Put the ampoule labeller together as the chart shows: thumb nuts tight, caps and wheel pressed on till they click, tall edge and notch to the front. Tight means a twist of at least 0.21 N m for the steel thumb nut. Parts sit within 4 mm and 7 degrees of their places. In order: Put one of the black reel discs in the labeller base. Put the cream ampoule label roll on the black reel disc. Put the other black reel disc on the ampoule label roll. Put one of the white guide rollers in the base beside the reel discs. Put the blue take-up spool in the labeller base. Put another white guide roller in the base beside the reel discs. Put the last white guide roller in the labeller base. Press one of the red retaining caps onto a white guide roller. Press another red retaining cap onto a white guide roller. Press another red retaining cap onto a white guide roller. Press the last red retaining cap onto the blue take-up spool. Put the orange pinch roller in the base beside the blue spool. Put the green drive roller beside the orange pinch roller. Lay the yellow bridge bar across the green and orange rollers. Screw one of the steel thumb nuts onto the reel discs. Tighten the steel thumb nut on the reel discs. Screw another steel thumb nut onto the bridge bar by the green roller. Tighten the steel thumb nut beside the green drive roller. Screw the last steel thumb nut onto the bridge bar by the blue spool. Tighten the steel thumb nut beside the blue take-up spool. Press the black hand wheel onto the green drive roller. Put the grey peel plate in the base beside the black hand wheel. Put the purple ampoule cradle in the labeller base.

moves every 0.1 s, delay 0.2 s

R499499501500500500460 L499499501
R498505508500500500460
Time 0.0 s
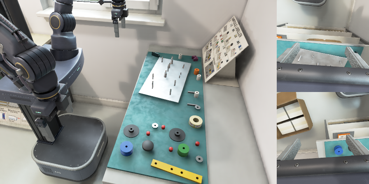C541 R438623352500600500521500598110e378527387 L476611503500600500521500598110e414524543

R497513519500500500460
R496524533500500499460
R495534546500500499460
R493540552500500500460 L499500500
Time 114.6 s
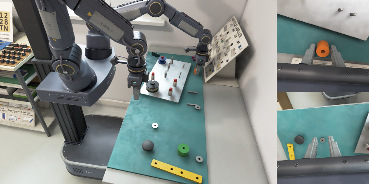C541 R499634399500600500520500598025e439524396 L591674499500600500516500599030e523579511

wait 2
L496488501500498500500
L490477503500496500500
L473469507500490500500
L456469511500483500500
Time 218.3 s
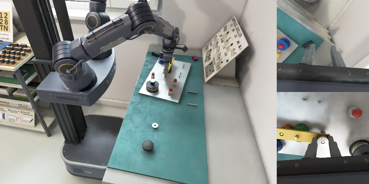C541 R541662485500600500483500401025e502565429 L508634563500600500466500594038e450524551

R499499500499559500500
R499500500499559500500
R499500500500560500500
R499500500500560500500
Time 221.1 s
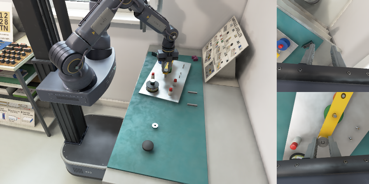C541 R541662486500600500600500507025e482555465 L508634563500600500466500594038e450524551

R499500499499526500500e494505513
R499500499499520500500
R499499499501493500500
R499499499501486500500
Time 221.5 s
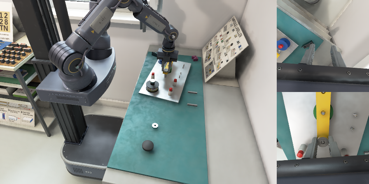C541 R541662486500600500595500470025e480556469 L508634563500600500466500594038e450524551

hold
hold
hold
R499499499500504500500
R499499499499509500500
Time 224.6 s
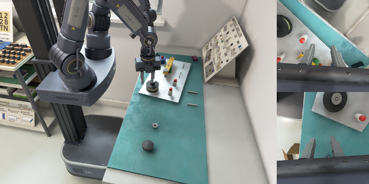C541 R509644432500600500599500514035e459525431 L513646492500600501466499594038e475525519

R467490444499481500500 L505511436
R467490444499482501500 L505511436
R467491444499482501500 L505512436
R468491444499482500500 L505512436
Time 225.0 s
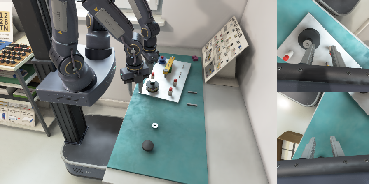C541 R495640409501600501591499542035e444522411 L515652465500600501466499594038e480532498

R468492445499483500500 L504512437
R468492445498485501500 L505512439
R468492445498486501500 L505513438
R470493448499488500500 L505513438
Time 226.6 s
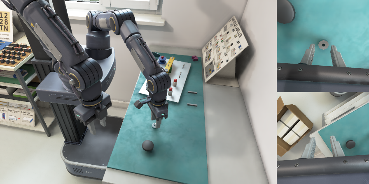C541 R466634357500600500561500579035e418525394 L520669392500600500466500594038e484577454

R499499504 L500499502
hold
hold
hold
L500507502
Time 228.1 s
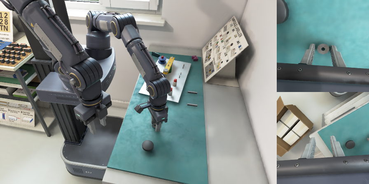C541 R466634358500600500561500579035e418525394 L520676393500600500466500594038e485581453

hold
hold
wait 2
L501489505
L503479513
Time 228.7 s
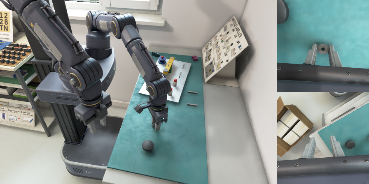C541 R466634358500600500561500579035e418525394 L520676393500600500466500594027e485581453

L508473531
L512475549
L515478561
L516483564
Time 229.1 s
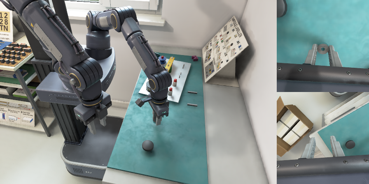C541 R466634358500600500561500579035e418525394 L522669399500600500466500594027e485572457

L516486565
L516487566
L516489565
L517490566
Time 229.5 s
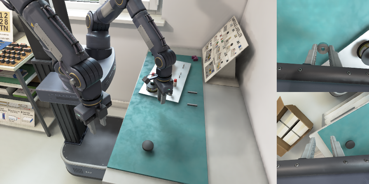C541 R466634358500600500561500579035e418525394 L529662425500600500466500594027e489554473

L517492565
L517492566
L516493565
L517493567
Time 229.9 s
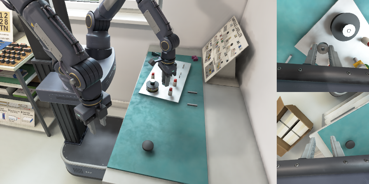C541 R466634358500600500561500579035e418525394 L537658453500600500466500594027e493544490

L517495567
L516496565
L517496567
L517497565
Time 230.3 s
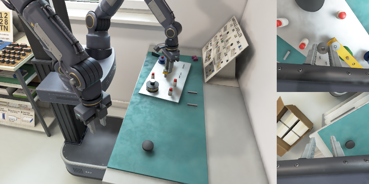C541 R466634358500600500561500579035e418525394 L544655481500600500466500594027e496540507

L516499563
L515501558
L511504544
L507505530
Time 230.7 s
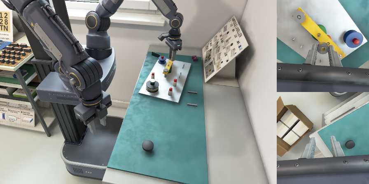C541 R466634358500600500561500579035e418525394 L551654509500600500466500594027e498540523

L503505515
L501503505
hold
hold
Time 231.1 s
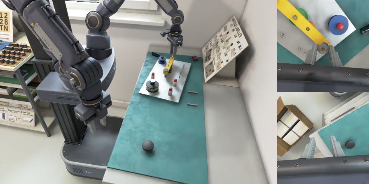C541 R466634358500600500561500579035e418525394 L555656523500600500466500594027e501542529

hold
hold
hold
L499500499
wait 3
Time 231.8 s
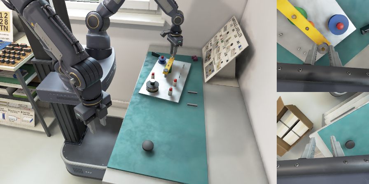C541 R466634358500600500561500579035e418525394 L555657523500600500466500594027e501542529

L499501502
L500503502
L500504502
L500504501
L499503500
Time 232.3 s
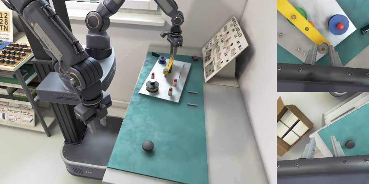C541 R466634358500600500561500579035e418525394 L555658523500600500466500594027e501542529

L499502500
L499501501
L499501501
hold
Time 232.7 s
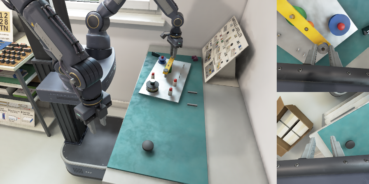C541 R466634358500600500561500579035e418525394 L555659523500600500466500594027e502543529

hold
hold
L499501500
L499503500
L499504500
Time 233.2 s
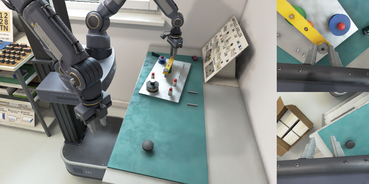C541 R466634358500600500561500579035e418525394 L555660523500600500466500594027e503544529

L499503500500504500500
L499501500500523500500
L499500500499544500500
L499500500499555501500
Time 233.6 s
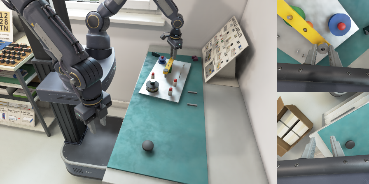C541 R466634358500600500561500579035e418525394 L556661523500600501472499596026e503544529

L498500500500556500500
L498500500500556500500
L498500500500557500500
L498500500500556500500
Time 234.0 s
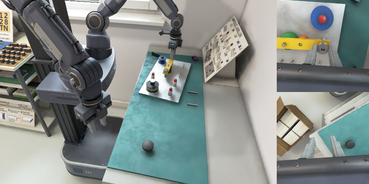C541 R466634358500600500561500579035e418525394 L556661522500600500549500587026e503546536

L498500501500557500500
L498500501500557500500
L498500501500556500500
L498500501500556500500
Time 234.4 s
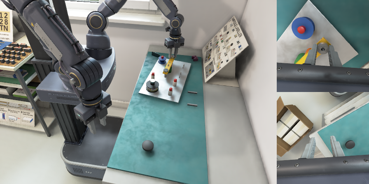C541 R466634358500600500561500579035e418525394 L555661522500600500598500522026e503548544

L499500502500557500500
L499500502500557500500
L499499502500556500500
L499499502500557500500
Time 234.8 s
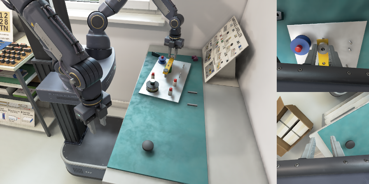C541 R466634358500600500561500579035e418525394 L555661522500600500582500443026e503551551

L500499502500557500500
L500499502500557500500
L500499502500552499514
L500499501500533499508
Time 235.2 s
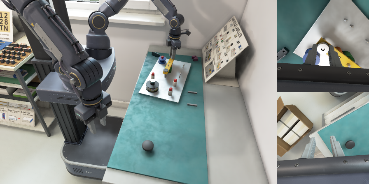C541 R466634358500600500561500579035e418525394 L554662523500600500512500401026e503555557

L500499501500513500500
hold
hold
hold
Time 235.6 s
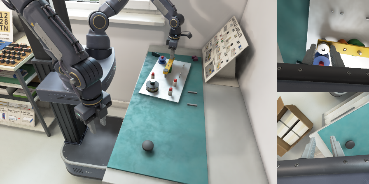C541 R466634358500600500561500579035e418525394 L555661523500600500472500404034e503557560

L499500500500496500500
L499500500500476500500
L499499499500455499500
L499499499500445499500
L499499499500443500500
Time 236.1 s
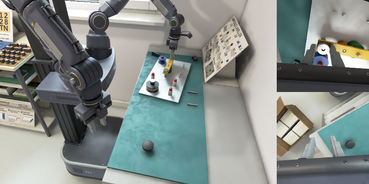C541 R466634358500600500561500579035e418525394 L555662523500600500486500401034e503556559

L500499499500442500500
L500499500500443500500
L500499500500442500500
L500499500500442500500
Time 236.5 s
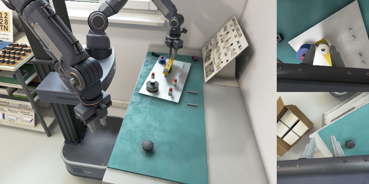C541 R466634358500600500561500579035e418525394 L555662523500600500564500423034e503552553

L500499500500442500500
L500500500500442500500
L500500500500442500500
L500499500500442500500
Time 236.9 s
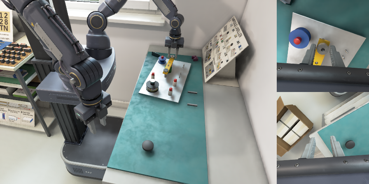C541 R466634358500600500561500579035e418525394 L555661522500600500600500497034e503549547

L500499501500443500500
L500499501500443500500
L499500501500442500500
L499500501500442500500
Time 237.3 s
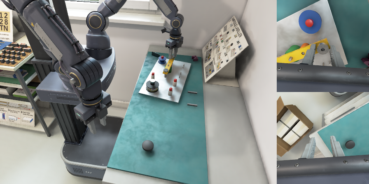C541 R466634358500600500561500579035e418525394 L555661522500600500568500573034e503546539

L499499501500442500500
L500499501500442500500
L499499502500443500500
L499500501500443500500
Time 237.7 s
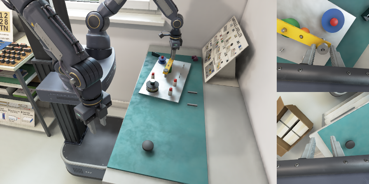C541 R466634358500600500561500579035e418525394 L555662523500600500489500599034e503545531

L498499501500442500500
L498499501500442500500
L498500501500442500500
L498500500500443500500
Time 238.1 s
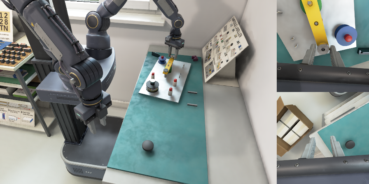C541 R466634358500600500561500579035e418525394 L555661523500600500418500558034e503544522

L498499500500443500500
L499499500500442500500
L499500501501441500500
L499500500501443500500
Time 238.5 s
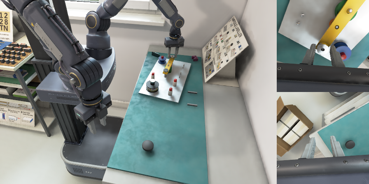C541 R466634358500600500561500579035e418525394 L555661523500600500403500477034e503545513

L498499500500442499500
L499499500500447499466
L499500500500466500500
L499500500500488500500
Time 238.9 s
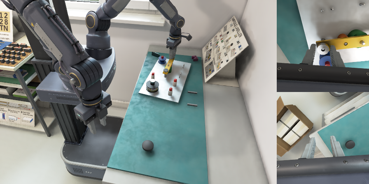C541 R466634358500600500561500579035e418525394 L555661523500600500454500411034e503547502

L499500501500498500500
hold
hold
L499499501500504500500
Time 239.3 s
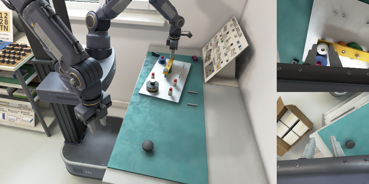C541 R466634358500600500561500579035e418525394 L555661523500600500483500401026e503549499

L499500501500524500500
L499500502500545500500
L500500502500556500500
L500500502500558500500
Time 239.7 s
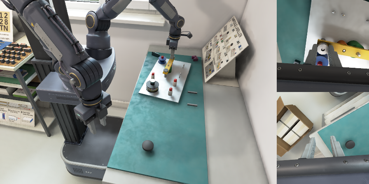C541 R466634358500600500561500579035e418525394 L555661523500600500469500405025e503548500

L500500502500557500500
L500500501500557500500
L500500501500559500500
L500500501500557501500
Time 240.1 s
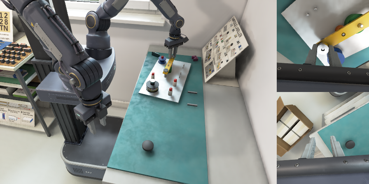C541 R466634358500600500561500579035e418525394 L555662523500600500409500458025e503545510

L500500501500558501500
L500500501500557500500
L500500500500559500500
L500500500500557500500
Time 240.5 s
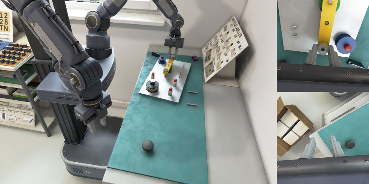C541 R466634358500600500561500579035e418525394 L555662523500600500409500541025e503544520

L500500500500557500500
L500500500500558500500
L499500500500557500500
L499500500500553500500
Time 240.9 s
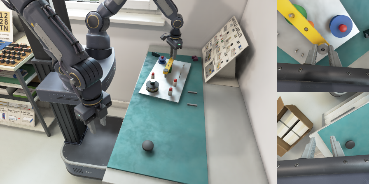C541 R466634358500600500561500579035e418525394 L555662523500600500472500596025e503544529

L499500500500533500500
L499500501500513500500
hold
hold
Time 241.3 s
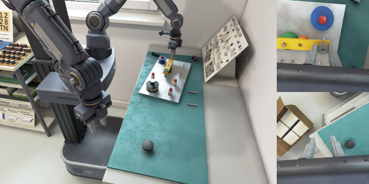C541 R466634358500600500561500579035e418525394 L555662523500600500541500591025e503546536

L499500500500523500500
L499500500500547500500
L499500500500558500500
L499500500500558500500
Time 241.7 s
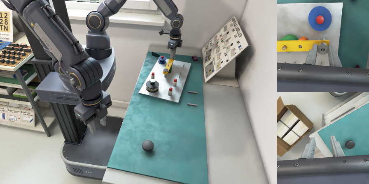C541 R466634358500600500561500579035e418525394 L555662522500600500553500585025e503546538

L499500500500557500500
L498500501500558500500
L498500501500557500500
L498500501500558500500
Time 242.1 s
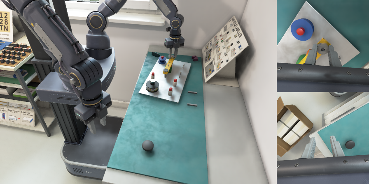C541 R466634358500600500561500579035e418525394 L555662522500600500599500516025e504549545

L499500501500558500500
L499500501500558500500
L499500501500558500500
L499500501500557500500
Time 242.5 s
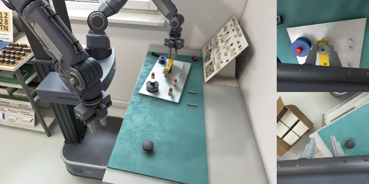C541 R466634358500600500561500579035e418525394 L555662522500600500577500436025e503552552

L499500502500557500500
L499500502500554500515
L499500501500534500509
hold
